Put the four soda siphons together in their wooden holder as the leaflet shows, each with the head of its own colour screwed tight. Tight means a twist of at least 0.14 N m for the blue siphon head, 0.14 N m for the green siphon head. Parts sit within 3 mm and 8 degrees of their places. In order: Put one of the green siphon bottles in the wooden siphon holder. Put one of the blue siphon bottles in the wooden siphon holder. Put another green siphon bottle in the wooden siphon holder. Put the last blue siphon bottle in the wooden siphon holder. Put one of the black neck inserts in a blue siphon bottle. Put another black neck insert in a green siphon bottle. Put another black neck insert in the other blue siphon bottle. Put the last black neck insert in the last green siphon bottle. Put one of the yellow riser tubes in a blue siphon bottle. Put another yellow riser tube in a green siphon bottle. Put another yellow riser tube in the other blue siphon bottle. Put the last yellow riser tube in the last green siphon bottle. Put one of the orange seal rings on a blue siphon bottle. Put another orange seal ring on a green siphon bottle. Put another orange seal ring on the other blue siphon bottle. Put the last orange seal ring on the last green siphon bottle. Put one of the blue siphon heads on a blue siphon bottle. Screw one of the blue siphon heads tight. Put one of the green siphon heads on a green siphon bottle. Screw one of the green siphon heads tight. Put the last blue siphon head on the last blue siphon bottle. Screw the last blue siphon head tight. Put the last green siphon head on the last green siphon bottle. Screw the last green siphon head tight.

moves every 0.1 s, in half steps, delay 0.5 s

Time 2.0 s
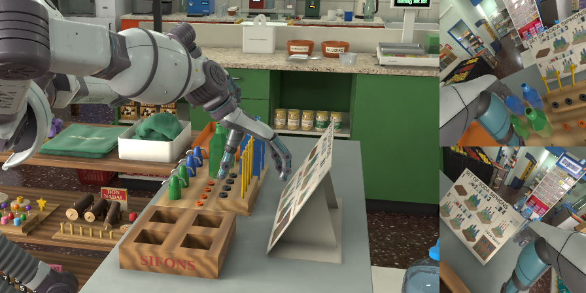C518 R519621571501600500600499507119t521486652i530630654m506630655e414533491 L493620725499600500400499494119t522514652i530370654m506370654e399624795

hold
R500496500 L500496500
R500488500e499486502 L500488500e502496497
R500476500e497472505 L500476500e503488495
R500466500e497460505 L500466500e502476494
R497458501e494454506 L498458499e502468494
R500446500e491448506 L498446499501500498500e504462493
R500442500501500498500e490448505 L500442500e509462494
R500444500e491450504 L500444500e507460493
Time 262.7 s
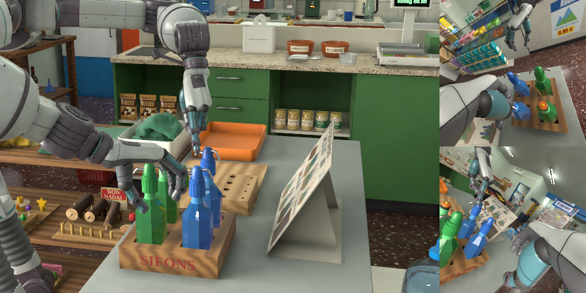C518 R467620529530595513587468538050t522523653i530593654m506593654e347516462 L479614613493598520469479593000t535403617i530371654m508466608e447548736

L565502518i499504501m500498495e504496493
L566502485i498505501m500498495e519496467
L558500461i497508502m500497495e527498451
L534502443t500497495i497508503m500497496e529500443
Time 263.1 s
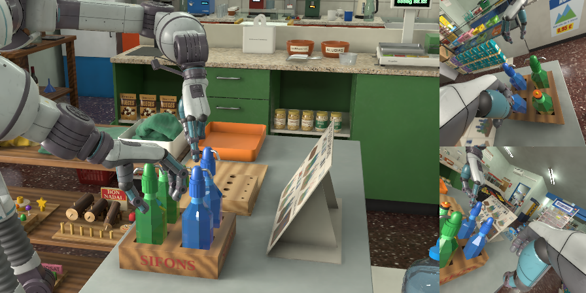C518 R467620529530595513587468538050t522523653i530593654m506593654e347516462 L479620622493598520469479593000t536402615i530369653m508465601e443552744

L510500435i499507502m500497496e526500445
L481500438i501500500m500497496e520500458
L457500449i502497499m500497496e512500474
L439502473m500497496e501502498
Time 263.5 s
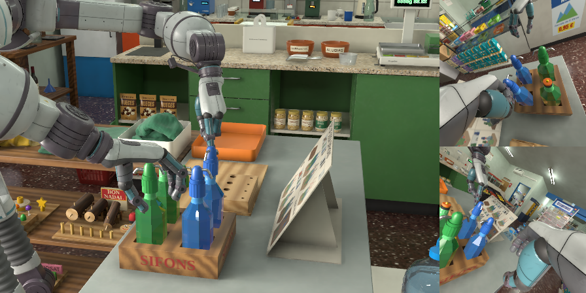C518 R467620530530595512587468538050t522523653i530593654m506593654e347516462 L490620626493598520469479593000t536401614i530372654m508462594e443552743

L433500497t501497495i502501501m500496497e492500521
L438502527i502508503m500496496e481500540
L453502548t501497495i503508503m500496497e474498555
L478502564i502509503m500498497e469498559
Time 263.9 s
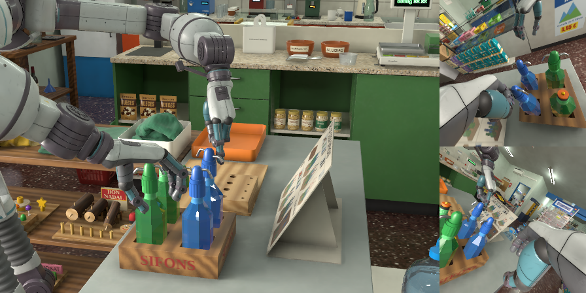C518 R467620529530595512587468538050t522523653i530593654m506593654e347516462 L494620614493598520469478593000t536402615i528376655m508457588e449552732

L505502567i500503501m500499499e472498555
L534502558i498501501e481498538
L553502539i498500500e492500516
L566500512i498502500e506500487
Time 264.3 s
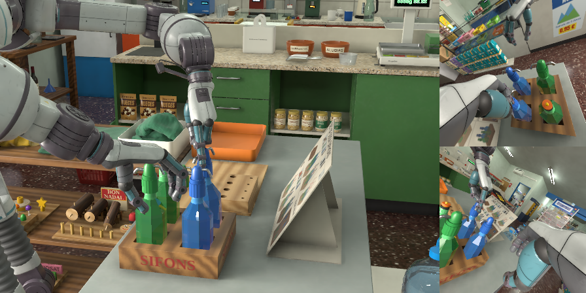C518 R467620529530595513587468538050t522523653i530593654m506593654e347516462 L481621612494598520469479593000t536402614i530369653m508452583e447552735

L565500487t500497495i498505502e519500467
L552500460i498508503e528500449
L534502443i498508503e529502443
L507500433i500509503e526500445
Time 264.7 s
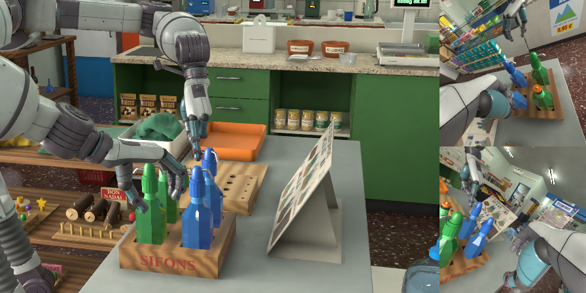C518 R467620530530595513587468538050t522523653i530593654m506593654e347516462 L481621625494598520469479593000t537402614i531370653m508450580e442551746

L480500435i501506502e518500457
L453502451i502499500e510502478
L437502472i501498500
L434502503
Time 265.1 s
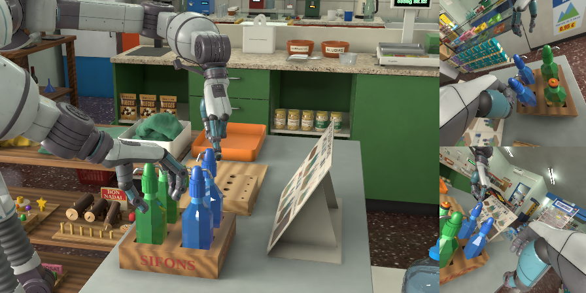C518 R467620529530595512587468538050t522523653i530593654m506593654e347516462 L493621624493598520469479593000t537402614i529371654m508450580e445552740

L438502529i502500500
L458500551i502505502e473494557
L480502565i503508503e471494560
L510500566i502508503e474494552
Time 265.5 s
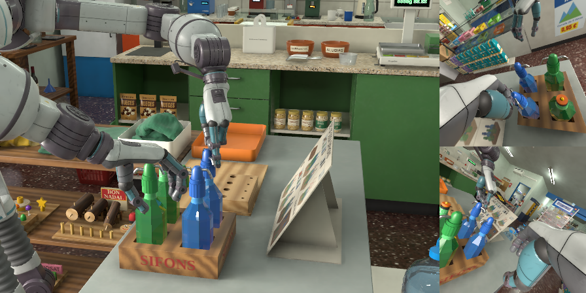C518 R467620529530595513587468538050t522523653i530593654m506593654e347516462 L491621611493598520469478593000t536403615i529372654m508450580e449552731

L534504558i500507502e479500536
L556500536i498507502e494498510
L566500512i496507502e508500488
L564502482i496506502e521502464
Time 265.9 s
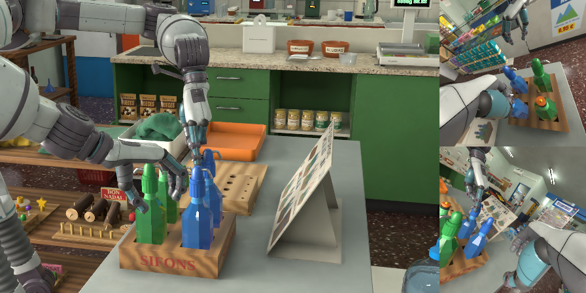C518 R467620529530595513587468538050t522523653i530593654m506593654e347516462 L479622615494598520469479593000t537401612i530368653m508450580e446552738

L555500459i496505501e528502449
L531498441i498503501e528500442
L508502436t500495494i500499500e525502447
L497500456i503499500e514500466
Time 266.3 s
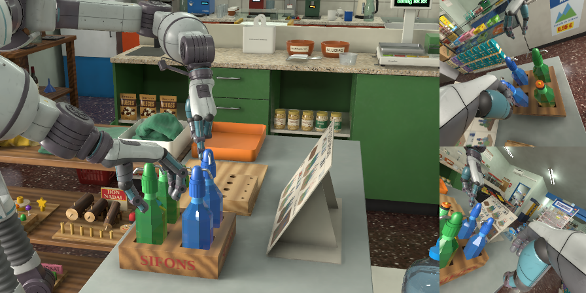C518 R467620530530595513587468538050t522523653i530593654m506593654e346516462 L484621627494598520469479593000t537403614i531371654m508450580e441551746

Li503499500e505500489
Li504501501
Li504503501
L495500497i504505502
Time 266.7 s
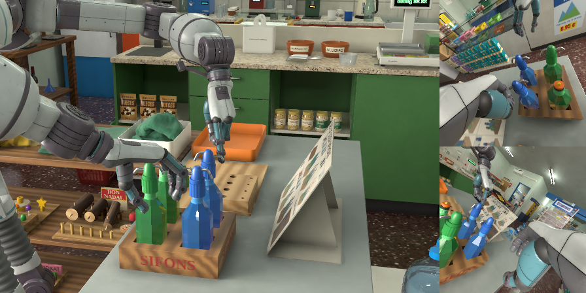C518 R467620529530595512587468538050t522523653i530593654m506593654e347516462 L495622620492598520469479593000t536402614i527373654m508450580e447552737

L474502481i502507503
L449504468i501508503
L435504480i499508503
L434502503i498508502e491496525
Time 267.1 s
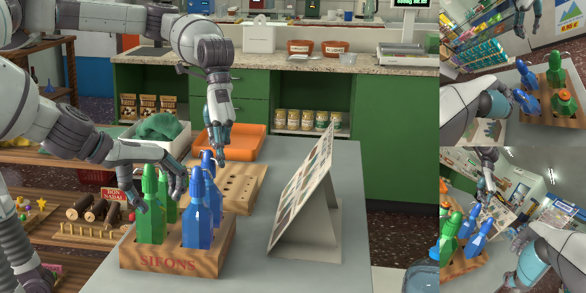C518 R467620529530595513587468538050t522523653i530593654m506593654e347516462 L495622614493598520469478593000t536402613i530368653m508450580e449552732

L447500523i498506502e486494536
L461500532i499501501e482496539
L478502534i500499500
L489502529i501501500
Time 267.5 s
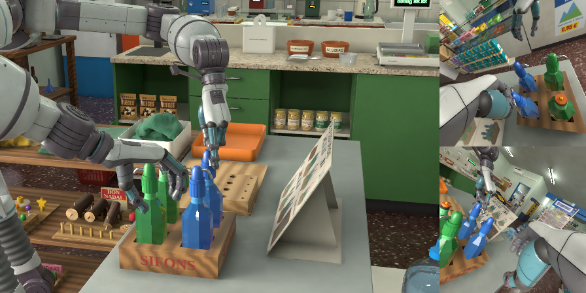C518 R467620529530595513587468538050t522523653i530593654m506593654e347516462 L490622611493598520469479593000t536401613i532371654m508450580e449552731

L496502521i502507503
L496502517i503508503
L499502513500500500500i503508503
L500502512
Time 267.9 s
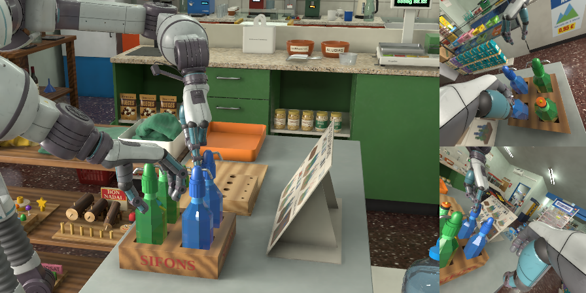C518 R467620529530595513587468538050t522523653i530593654m506593654e347516462 L479622614494598520468479593000t536402614i529370653m508450580e446552737

Li500508503
Li497508503
Li495508503
Li494508503
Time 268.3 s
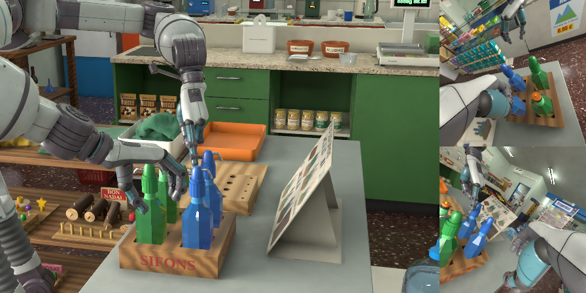C518 R467620529530595513587468538050t522523653i530593654m506593654e347516462 L477622618494598520469479593000t536400611i531363651m508450580e444552741

L502500504
L504500493i497510504
L506496483
L506478483i498509503
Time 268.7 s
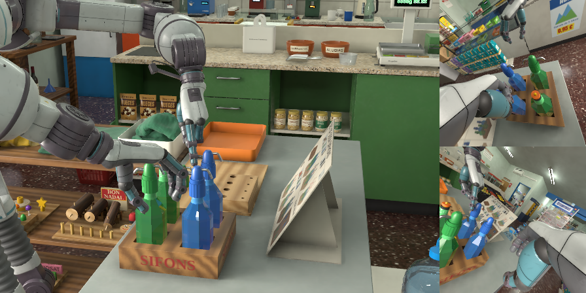C518 R467620529530595513587468538050t522523653i530593654m506593654e347516462 L477622619494598519469480593000t536399611i532362650m508450580e444552742

L503458488
L500446493i499505502e505466496
L497448498
L500458500
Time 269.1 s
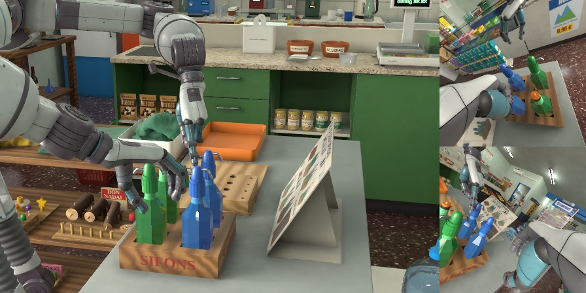C518 R467620529530595513587468538050t522523653i530593654m506593654e347516462 L477622618494598519469480593000t536400611i528363651m508450580e444552741

L500474500
L503488499
hold
hold
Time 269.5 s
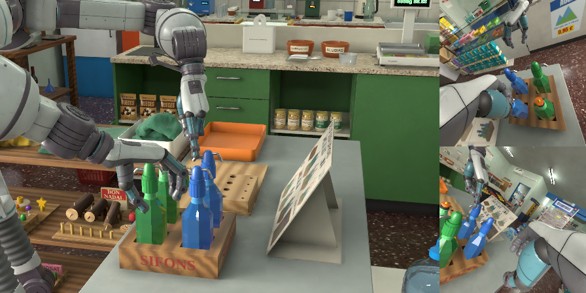C518 R467620529530595513587468538050t522523653i530593654m506593654e347516462 L478615615494598520469479593000t536400612i526369653m508450580e446548739

hold
L495504518t497516517i504520505m500502520
L493512541497500501500t489571541i505534502m500475564
L491524570496500500500t492566537i504529500m501460566
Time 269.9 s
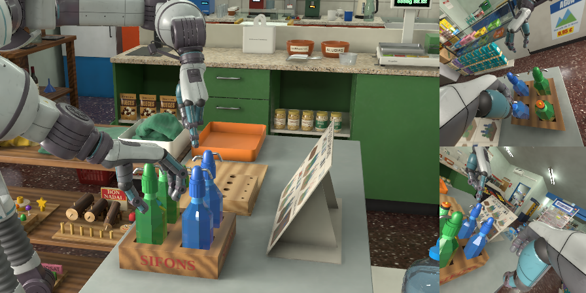C518 R467620529530595513587468538050t522523653i530593654m506593654e347516462 L477609615494598520469479593000t536401612i526368652m508450580e446545739

L488532592494502498500t489554519i504513499m502460541e447518587
L485538605494502498500t493524503i503505499m502475513e434518596
L484540606494500498500m501489505e425522595
L486544603494500498500m500494502e422522588
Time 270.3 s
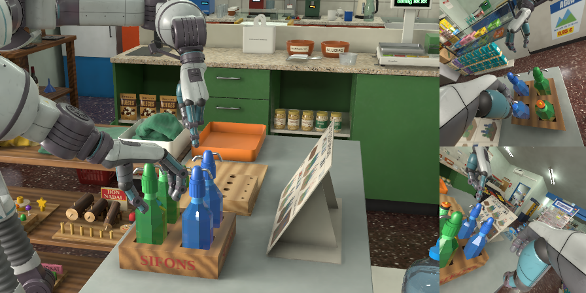C518 R467620529530595513587468538050t522523653i530593654m506593654e347516462 L477609616494598520469479593000t536404616i527374654m508452586e445545740

L486550600494502498500t500502500e419522581
L486552600494502498500e418522576
L487552598494500498500e417520570
L485558597494500498500e420518563
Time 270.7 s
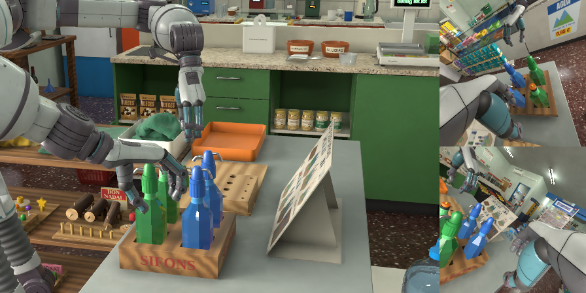C518 R467620529530595513587468538050t522523653i530593654m506593654e347516462 L475615633495599516469483594047t523474653i533403655m509411652e435549757

L488558597494502498500e419516555
L489560595494502498500e421514549
L487562594494500498500e425512542
L486566588494500498500
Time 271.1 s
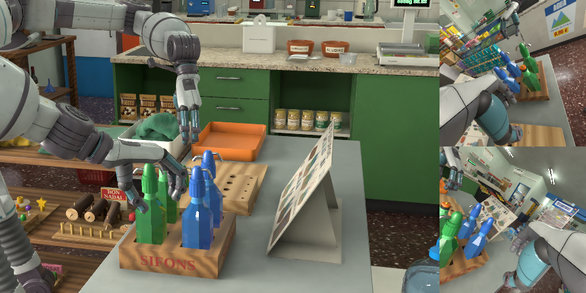C518 R467620529530595513587468538050t522523653i530593654m506593654e346516462 L472625654497599511470489595053t521479653i534405654m509405654e418553774

L488568582494502498500
L491566566494502498500
L495562544
L498548522498500499500
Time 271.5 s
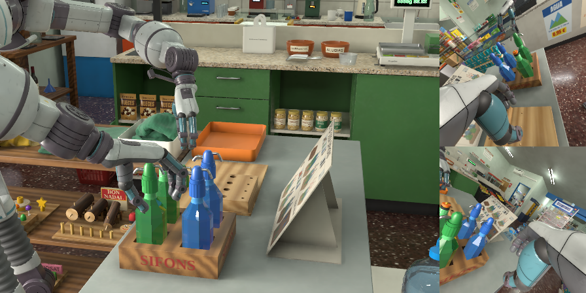C518 R467620529530595513587468538050t522523653i530593654m506593654e346516462 L469637674499600506470494595053t521479653i534405654m509405654e401557786

L500532507
L500516500
hold
hold
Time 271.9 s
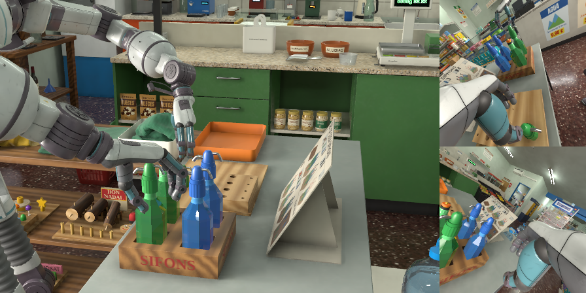C518 R467620529530595513587468538050t522523653i530593654m506593654e347516462 L467650691500600501471499596053t521479653i534405654m509405654e388560793

hold
L499524502
L499550502e510514492
L498572499499500502500e516524486
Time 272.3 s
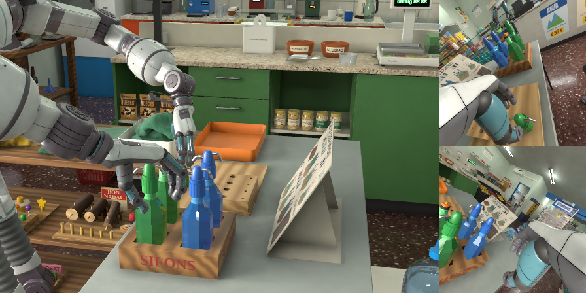C518 R467620529530595513587468538050t522523653i530593654m506593654e347516462 L467658693500600500471500596053t521479653i534405654m509405654e387563793

L501574498
L498564499
L499544502
L500520500
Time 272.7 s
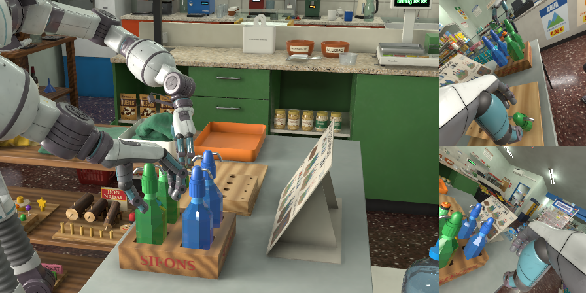C518 R467620529530595513587468538050t522523653i530593654m506593654e347516462 L466661694500600500471500596053t521479653i534405654m509405654e387564792

hold
hold
hold
Lt500498500i500501500m500501500
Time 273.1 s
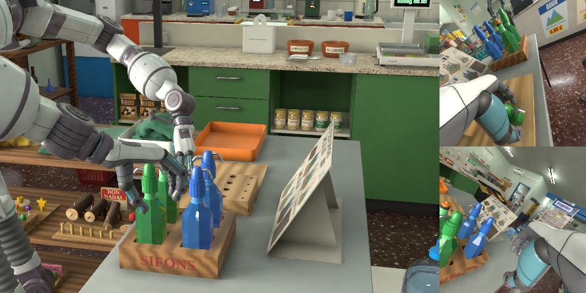C518 R467620529530595513587468538050t522523653i530593654m506593654e347516462 L466675693499600499471500596053t522479653i534405654m509405654e390569789

Lt500495500i500504500m500505500
hold
Lt500496500i500504500m500505500
Lt500496500i500504500m500505500
Li500504500m500505500
Lt500496500i500504500m500505500
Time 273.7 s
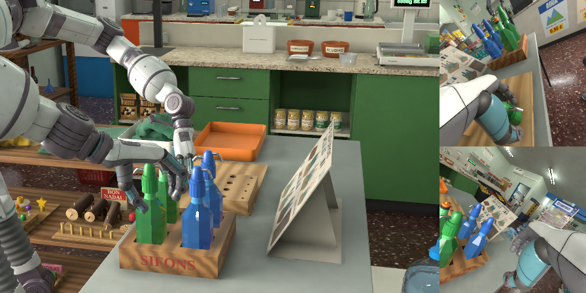C518 R467620529530595513587468538050t522523653i530593654m506593654e347516462 L466677693500600499471500596053t522478653i534405654m509405654e390571789

Lt500496500i500504500m500505500
Lt499500500i500504500m500499500
Li500504501m500499500
Lt500499500i500499501m500501500
